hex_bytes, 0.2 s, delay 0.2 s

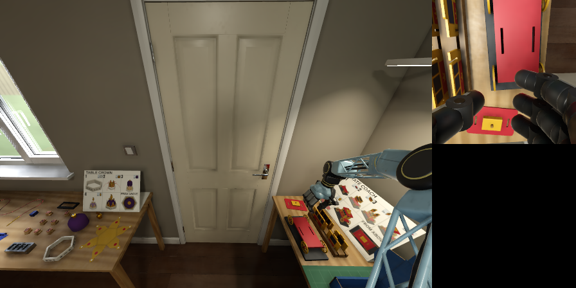R 591 741 590, -8 100 0, -99 -8 7, 33, tips 0 -35 176, 30 21 178, 0 21 178, -30 21 178. Base. Camera 941, 0 47 88, 100 0 0

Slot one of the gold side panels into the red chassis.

7C76AE8BB7FF7ED7C7E9580080B7E68007CE7F38007CE7F38007CE7F3800800800
